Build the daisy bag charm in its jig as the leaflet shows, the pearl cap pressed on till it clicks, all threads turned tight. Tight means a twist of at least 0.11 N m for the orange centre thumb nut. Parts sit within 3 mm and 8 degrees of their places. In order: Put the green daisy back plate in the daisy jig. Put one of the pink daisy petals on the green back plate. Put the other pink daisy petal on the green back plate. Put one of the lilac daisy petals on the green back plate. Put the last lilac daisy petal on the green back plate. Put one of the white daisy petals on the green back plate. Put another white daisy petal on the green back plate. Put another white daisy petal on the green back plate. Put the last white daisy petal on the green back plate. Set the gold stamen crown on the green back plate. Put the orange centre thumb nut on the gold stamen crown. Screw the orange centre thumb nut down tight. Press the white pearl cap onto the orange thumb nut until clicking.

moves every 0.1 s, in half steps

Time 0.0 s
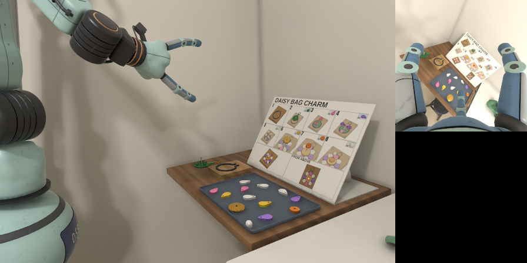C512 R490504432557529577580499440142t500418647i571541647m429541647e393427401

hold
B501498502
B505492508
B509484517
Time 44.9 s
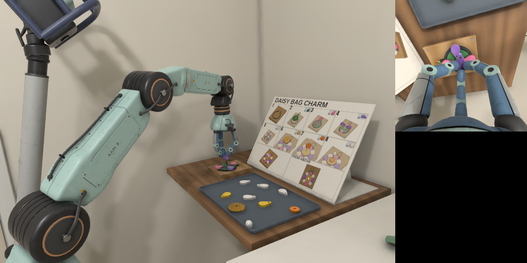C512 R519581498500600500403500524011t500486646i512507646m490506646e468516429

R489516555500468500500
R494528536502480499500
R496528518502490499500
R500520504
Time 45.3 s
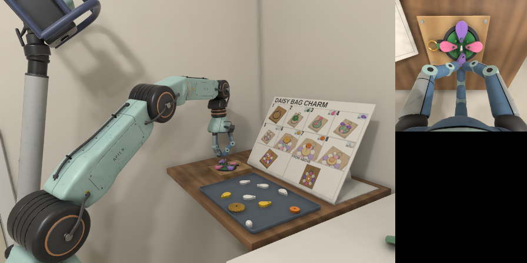C512 R517585507500600500400500507004t500488645i509505644m493504644e469523435

R502512499t500501500
Rt500501502i500500503m499500503
Rm500500503
Rt500502501i499500502
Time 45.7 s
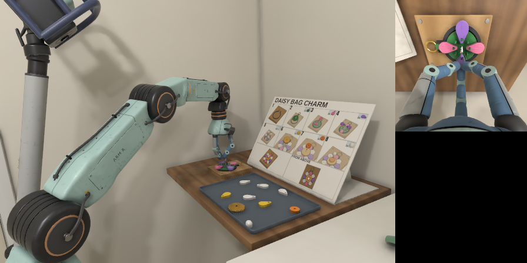C512 R517587507500600500400500507004t500489646i509505646m492504646e469523435

R500500500t500504500i496498500m504498500
R500498500t500505500i495497500
R500488500t500504500
R500478500500502500500i498499499m502499499
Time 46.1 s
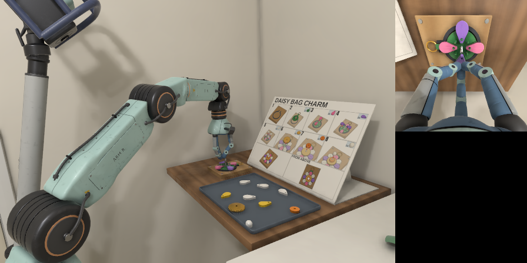C512 R517586507500600500400500507000t500492647i507504648m493504648e469523435

R501478502500514500500t500500499i500500499m500500499
R501484502500524500500t500494500i505503499m495503499
R501500502500520500500t500491499i508504499m492504499
R500512500500512500500t500491499i508504499m492504499
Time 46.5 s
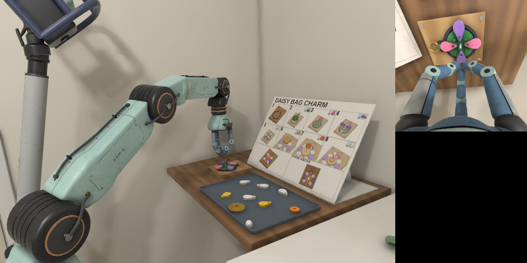C512 R517583507500600500402500519008t500487647i510506647m490506647e469524436

R502514499t500495500m495503500
hold
hold
hold
hold
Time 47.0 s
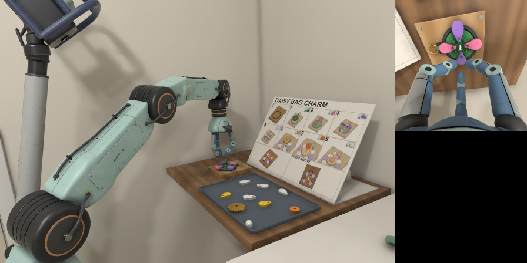C512 R517584507500600500402500521019t500482647i516509646m485509646e469524436

R499504503493500498500
R498506505485500495500
R495510508479500491500
R495510508475498490500
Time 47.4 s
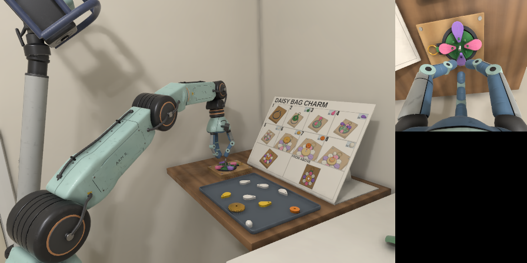C512 R517586508505599488402507521019t500482647i516509646m485509646e468530441

R497510510475498490500
R496510506480500492500e497612555
R496508500e497568531
hold
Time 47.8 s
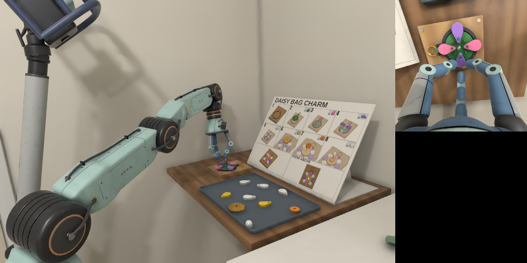C512 R517587509509597478403514519019t500482647i516509646m485509646e468549451

hold
hold
R500500500
hold
hold
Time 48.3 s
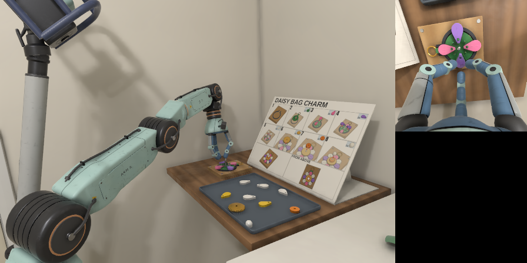C512 R517587509509597477403514519019t500482647i516509646m485509646e467549451

R502502499503502501500t500496500i503502500m496502500
R502504499504502505500
R504508499504500505500i503502500
R504514500503500503500
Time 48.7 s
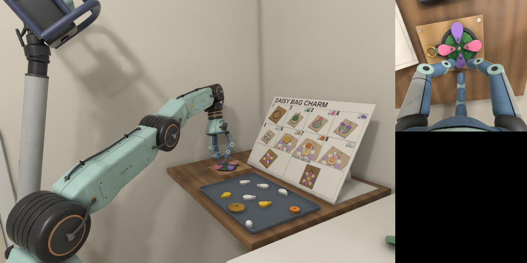C512 R517588509507598479403511520025t500479647i518510646m482510646e468547450

R504516499
R501514497501500502500
R499510498
hold
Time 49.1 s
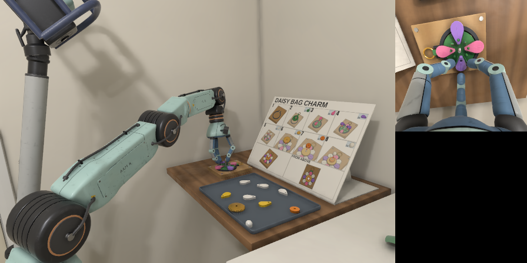C512 R517591508506598480403510520027t500478647i519511646m481511647e469543448

hold
Rt500506500i496498500m504498500
hold
Rt500506500i496498500m504498500
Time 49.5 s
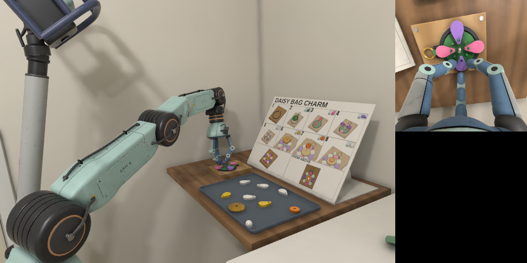C512 R517591508506598480403510520021t500482647i517510647m483510647e469543448

Rt500501500i498499500m504497500
Ri500500499m504497500
R500500500m504497500
Rt500501499m505497500
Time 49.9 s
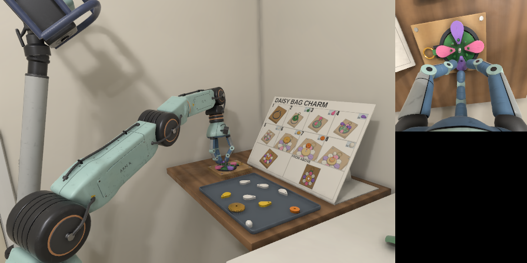C512 R517591508506598480403510520018t500483647i517510646m487507647e469543448

Rm505497500
Rt500504498i497498499m503498498
Rt500507497i494496497m507497495
Rt500506498
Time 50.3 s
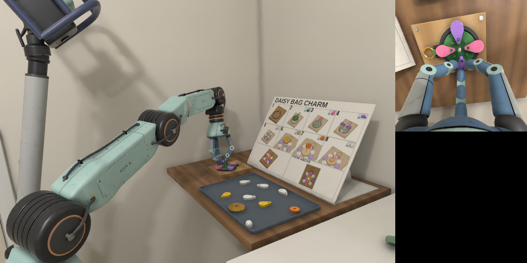C512 R517591509506598480403510520016t500484646i516510646m488507647e469543448

Rm507496496
Ri495497498
hold
hold
R502496499503500501500
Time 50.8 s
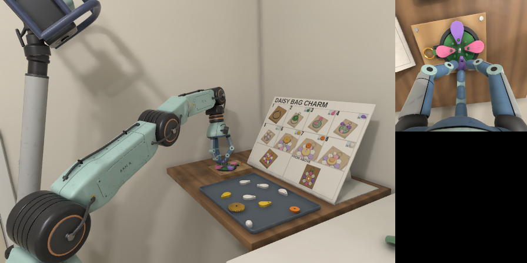C512 R517591508506598480403510520016t500485647i516510646m488507647e469543448

R502490499508500504500
R503490497515498507500
R502492495522494509500
R504494492527494509500
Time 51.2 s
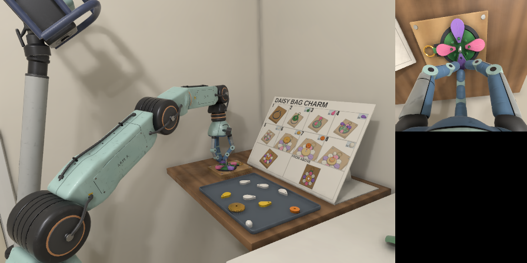C512 R517589508500600493402502518011t500488645i515508645m490505646e470533442

R504494492529496510500
R504494494530496512500
R504494494528494513500
R504494494525494510500
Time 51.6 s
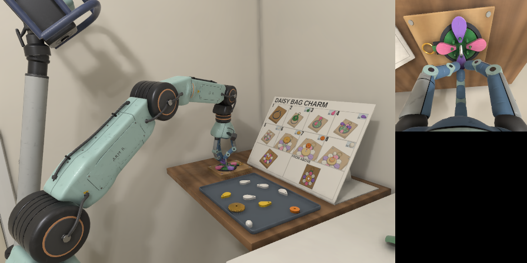C512 R518588507491599513402489514008t500489645i513508645m491504645e471521431

R502496495522496509500
R500498496517498506500
hold
Rt500501500i499499500
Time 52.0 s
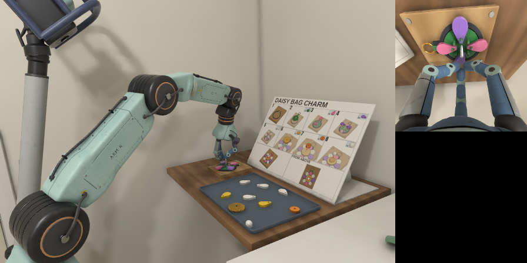C512 R518588507488597523402485512004t500489645i511507644m494503644e471517427

R500500500
Rt500501502i501500503m499501503
R500500500t500502502i501500503
Rt500503501i499500502m500500502
Rt500505500i496498500m503498500
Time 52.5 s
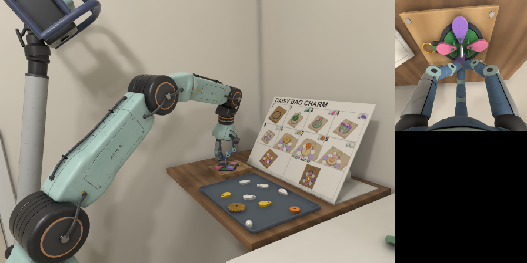C512 R518588507488597522402485512005t500490647i512507647m493504646e471517426

Rt500503500i498499500m501499500
R501500502t500485500i509505500m487507500
R500500504t500481500i513507500m484508500
R500500504t500485499
